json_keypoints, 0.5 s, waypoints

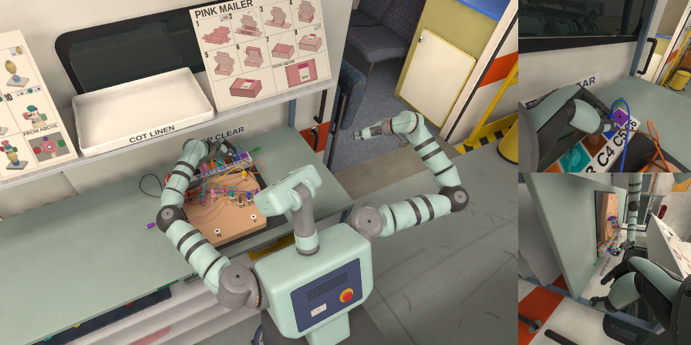R 479 -434 180, 74 -5 -67, 8 100 2, 16, tips 12 19 105, 12 59 105, 5 36 62. L 696 2 84, -36 -64 -68, -89 44 6, 2, tips 13 -29 104, 14 -49 105, 6 -37 52. Base. Camera -220 322 1096, 58 -27 -76, -44 -90 -2
{"right": {"points": [391.0, -427.6, 260.5, 477.9, -451.5, 179.3, 481.0, -415.6, 180.0], "thumb": [12.4, 19.1, 104.6], "index": [12.5, 59.2, 105.1], "middle": [5.3, 36.4, 62.1]}, "left": {"points": [740.0, 78.6, 164.8, 686.6, 6.5, 84.4, 706.3, -3.2, 83.0], "thumb": [12.7, -28.6, 104.3], "index": [14.1, -49.1, 104.8], "middle": [5.5, -37.5, 52.2]}, "base": [0.0, 0.0, 0.000]}

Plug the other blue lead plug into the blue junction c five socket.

{"right": {"points": [391.4, -427.4, 260.8, 478.3, -451.5, 179.5, 481.2, -414.6, 180.1], "thumb": [12.3, 19.2, 104.6], "index": [12.4, 58.7, 105.0], "middle": [5.3, 36.5, 62.0]}, "left": {"points": [740.2, 79.0, 159.6, 687.5, 6.6, 79.1, 705.7, -2.4, 77.9], "thumb": [15.4, -45.7, 97.8], "index": [15.6, -33.1, 98.3], "middle": [5.5, -37.1, 53.6]}, "base": [0.0, 0.1, 0.000]}
